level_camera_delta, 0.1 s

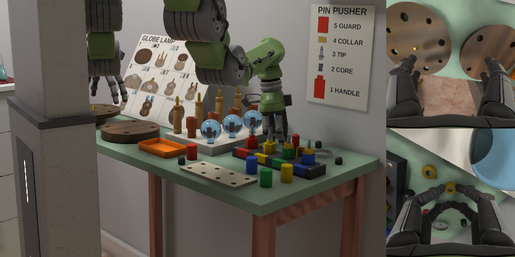R 241 431 1502, 14 99 -5, 33 0 94, 17, tips 19 -16 146, 18 16 146, -18 6 142, -18 -5 142. L -283 339 1710, 0 100 0, 77 0 -64, 126, tips 18 74 147, 18 -74 147, -18 -74 147, -18 74 147. Base. Camera 448, 0 25 97, 100 0 0

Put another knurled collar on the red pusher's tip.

R500496500500496499485t500517493i500478490m500490495r500510495 L500500500 B500500500
